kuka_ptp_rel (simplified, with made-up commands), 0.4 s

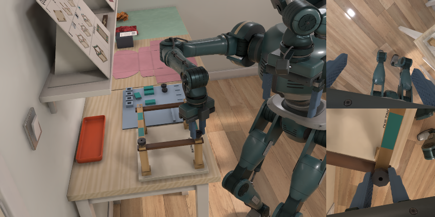R joints 96 25 -86 92 96 -96 165, 471 -77 165, 0 0 -100, -99 14 0, 27. L joints 144 33 -119 79 -48 103 -141, 450 214 398, 0 0 -100, 0 -100 0, 110. Torso joints 335. Base. Camera 1086 547 840, -51 -66 -55, -76 65 -8

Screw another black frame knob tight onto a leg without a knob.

R: PTP_REL {A1 0.05, A2 -0.02, A3 -0.07, A4 -0.01, A5 -0.05, A6 -0.08, A7 0.03}
R: GRIP(41.8)
